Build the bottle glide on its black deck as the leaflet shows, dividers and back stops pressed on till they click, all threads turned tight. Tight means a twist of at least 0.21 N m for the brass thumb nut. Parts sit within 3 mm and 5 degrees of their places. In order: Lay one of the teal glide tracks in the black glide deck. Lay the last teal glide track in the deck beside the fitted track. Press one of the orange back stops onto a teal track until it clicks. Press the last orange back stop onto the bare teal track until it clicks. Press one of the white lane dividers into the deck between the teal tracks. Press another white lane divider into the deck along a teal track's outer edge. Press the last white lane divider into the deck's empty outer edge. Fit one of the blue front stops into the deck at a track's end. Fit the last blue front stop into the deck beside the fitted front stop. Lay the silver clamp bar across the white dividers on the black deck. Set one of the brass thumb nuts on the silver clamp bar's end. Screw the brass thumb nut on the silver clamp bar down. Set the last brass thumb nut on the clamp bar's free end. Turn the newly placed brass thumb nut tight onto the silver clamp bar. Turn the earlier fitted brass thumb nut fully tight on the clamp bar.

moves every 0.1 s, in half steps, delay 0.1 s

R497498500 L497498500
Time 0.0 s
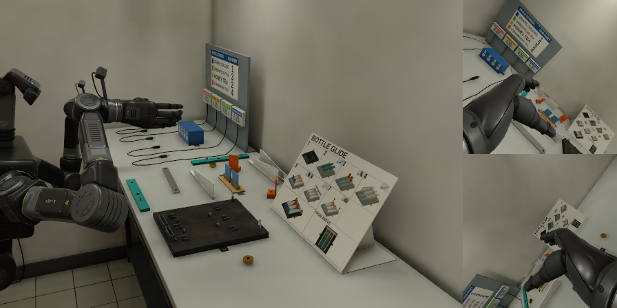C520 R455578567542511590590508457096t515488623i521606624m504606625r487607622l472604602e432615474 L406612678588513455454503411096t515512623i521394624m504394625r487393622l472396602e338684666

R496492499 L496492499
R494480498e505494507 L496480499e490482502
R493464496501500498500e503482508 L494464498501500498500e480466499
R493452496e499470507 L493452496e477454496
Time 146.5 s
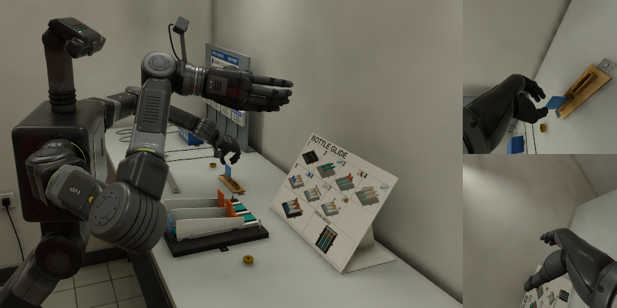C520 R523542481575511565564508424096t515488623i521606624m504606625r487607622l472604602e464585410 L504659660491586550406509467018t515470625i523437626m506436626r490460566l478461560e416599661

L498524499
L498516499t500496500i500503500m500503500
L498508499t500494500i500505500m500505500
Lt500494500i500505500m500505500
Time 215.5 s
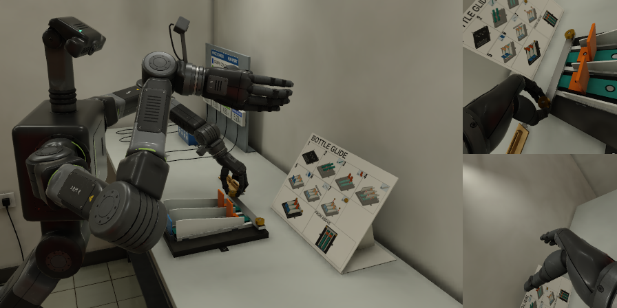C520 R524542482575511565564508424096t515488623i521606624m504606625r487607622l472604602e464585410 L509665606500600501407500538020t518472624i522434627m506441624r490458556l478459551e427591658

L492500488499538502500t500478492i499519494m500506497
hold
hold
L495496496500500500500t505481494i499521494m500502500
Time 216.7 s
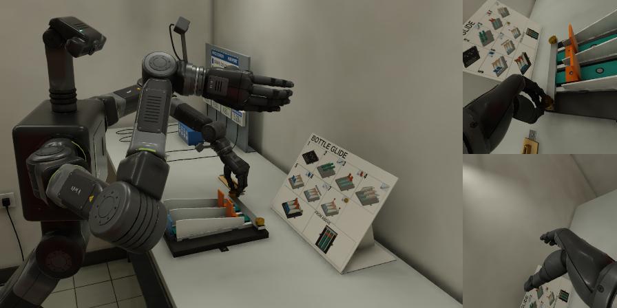C520 R524542482575511565564508424096t515488623i521606624m504606625r487607622l472604602e464585410 L511665606502600501420501560004t511463622i525436627m506452621r490457556l478459551e427590658

hold
L494498498t507479492i496523492m499503499
Lt506482494i497520494
L488498490499502504500t502493498i499508498m500501500
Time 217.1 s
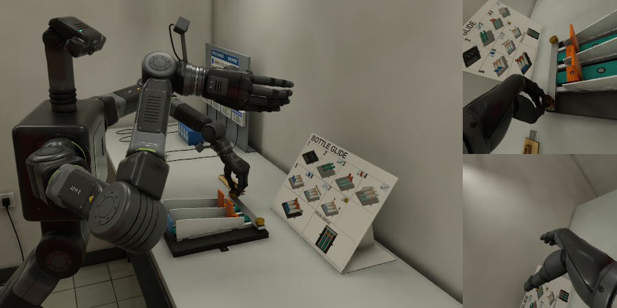C520 R524542481575511565564508424096t515488623i521606624m504606625r487607622l472604602e464585410 L511665607503600501420502560003t512463622i524438627m506452621r490457556l478459551e427590658

L480500483499504507500t500501500i500499500m501500500
L480502483t500502500i499499500m501499500
Lt502502500i499500499m500498499
L486502488t504503500i499499499m500497500
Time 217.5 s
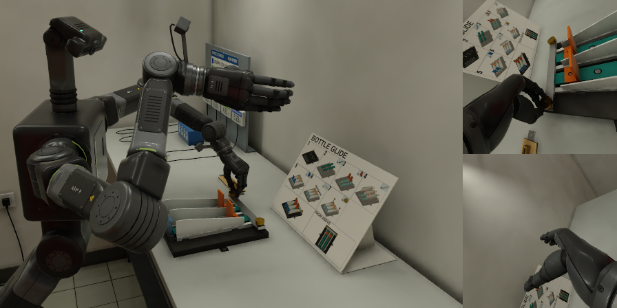C520 R524543482575511565564508424096t515488623i521606624m504606625r487607622l472604602e464585410 L510665606501600500420501561007t508465622i525434628m506451621r490457556l478459551e427590658

Lt504505500i499497498m501494500
Lt506513501i499493497m501481503r500502504l500501504
Lt507520502i499489497m501472504r500501504l500501503
L493498486499502502500t505518502i499489498m500466505r500502507l501502506
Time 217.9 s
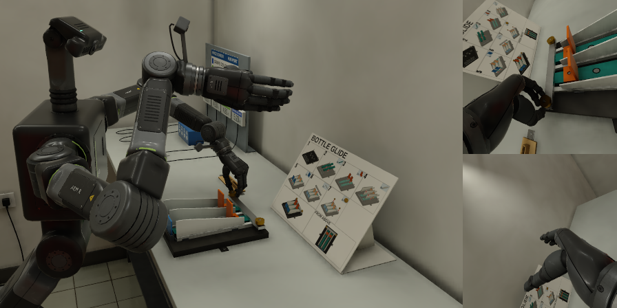C520 R523542482575511565564508424096t515488623i521606624m504606625r487607622l472604602e464585410 L509665606501600500420500561017t512471623i524430626m506448619r490458557l478459552e427590658

L495498488t501507501i500495500m500471502
Lt499499500i501501501m500495501r500501505l501501504
Lm500506501r500500502l500500502
Lm500510501r500500502
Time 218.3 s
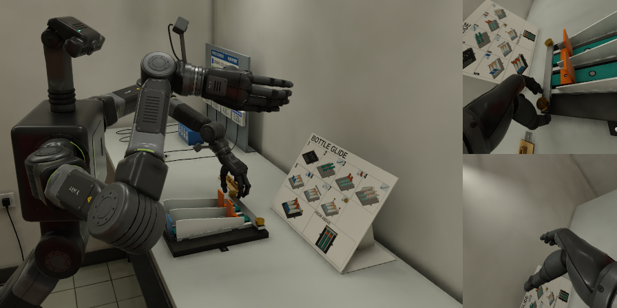C520 R523542481575511565564508424096t515488623i521606624m504606625r487607622l472604602e464585410 L508665604500600500421500561051t515484624i524422625m506415625r490460565l479461558e427590658

Li500501500l500500501
hold
hold
L498492499
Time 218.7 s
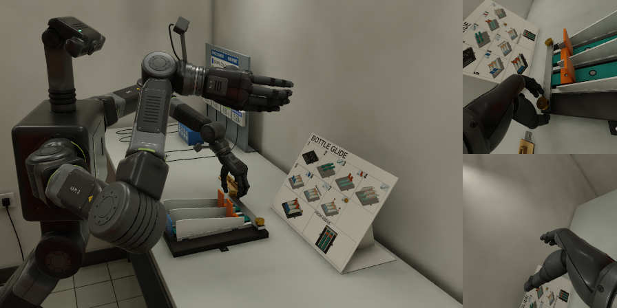C520 R523542481575511565564508424096t515488623i521606624m504606625r487607622l472604602e464585410 L508665604500600500421500561045t515483624i524423625m506423625r490460566l479461560e427590658

L500484500
L499478502
L497476500
L498480499
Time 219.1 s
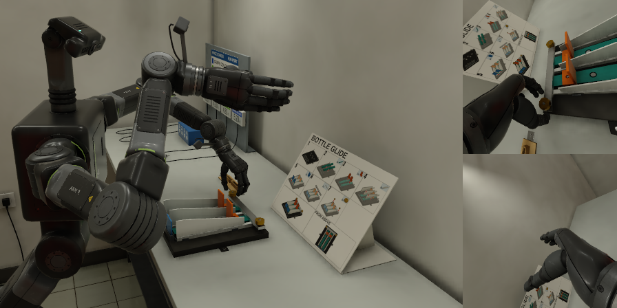C520 R523542481575511565564508424096t515488623i521606624m504606625r487607622l472604602e464585410 L508662605500600500421500561045t515483624i524423625m506423625r490460566l479461560e427590658

L498486499500498500500
L498492499500480500500
L497496497502456501500e492500503
L497498497502440501500e496516502
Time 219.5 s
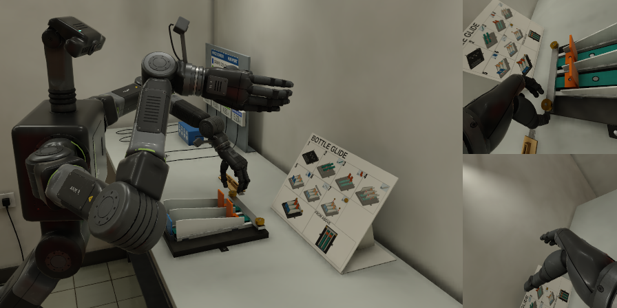C520 R523542481575511565564508424096t515488623i521606624m504606625r487607622l472604602e464585410 L508660604500600500416500554045t515483624i524423625m506423625r490460566l479461560e426589658

L498498499500428500500
L500498500498422499500
L501498498500418497500
L503498500501428498500
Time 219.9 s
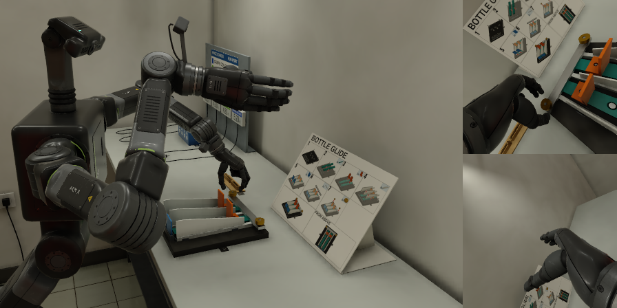C520 R523542481575511565564508424096t515488623i521606624m504606625r487607622l472604602e464585410 L508660604500600500400500506045t515483624i524423625m506423625r490460566l479461560e426592658

L501496498500456500500
L500498500500484500500
hold
hold
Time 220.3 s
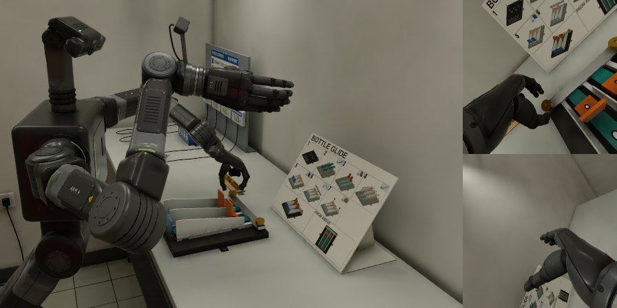C520 R523542481575511565564508424096t515488623i521606624m504606625r487607622l472604602e464585410 L508660604500600500402500478045t515483624i524423625m506423625r490460566l479461560e431593656

hold
hold
L498498499
L500498497
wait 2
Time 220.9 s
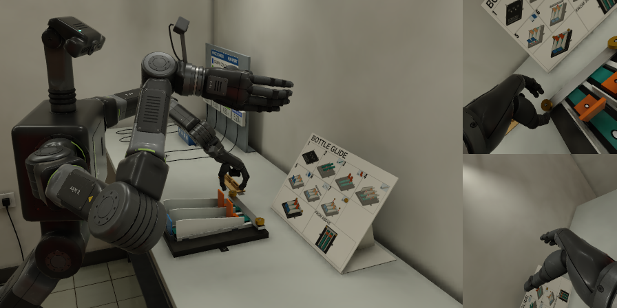C520 R523542481575511565564508424096t515488623i521606624m504606625r487607622l472604602e464585410 L508660604500600500402500479045t515483624i524423625m506423625r490460566l479461560e432593656

L497512500i500501500m500501500
L496524502
L497526503t500493499i500504499m500503499r500500499l500500499
L499518502t500498500i500502500m500502500r499500500l501500500
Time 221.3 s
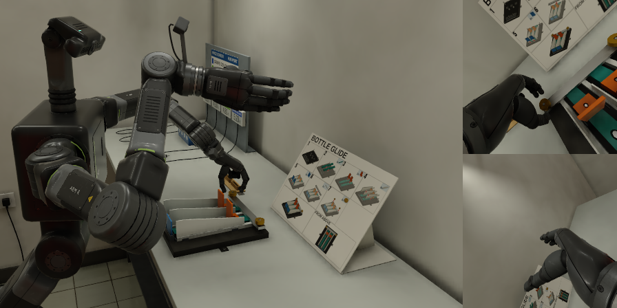C520 R523542481575511565564508424096t515488623i521606624m504606625r487607622l472604602e464585410 L508663604500600500402500479044t515483624i524424625m506424625r490460566l479461560e432594656

L500510500t500496500i500504500m500505500r500500501
Lt500497501i500503501r500500501
Li500504500m500504500
Lt500496500i500505500m500505500
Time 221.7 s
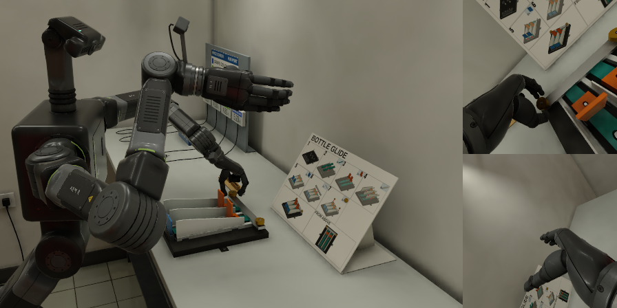C520 R523542481575511565564508424096t515488623i521606624m504606625r487607622l472604602e464585410 L508665604500600500402500479035t515478624i524428625m506428625r490460566l479461560e432596656

Lt500495500i500505500
Lt500495500i500505500m500505500
Lt500499500i500505500m500505500
Lt500501500i500505500m500505500
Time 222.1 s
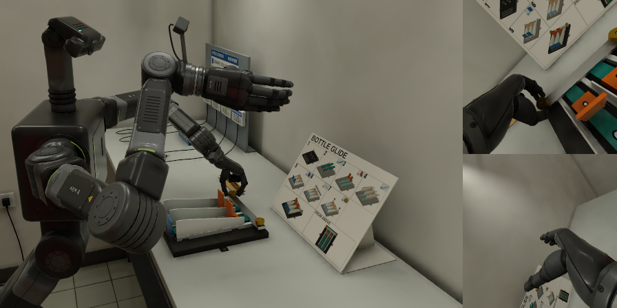C520 R523542481575511565564508424096t515488623i521606624m504606625r487607622l472604602e464585410 L508665604500600500402500479026t515474625i524434625m506434625r490460566l479461560e432596656

Lt500498500i500501500m501500500
Lt501487497i499504498m500503498r500500498l500500499
Lt502477494i498508497m499507497r500500497l500500497
L497498500500506500500t503472490i498512496m499511495
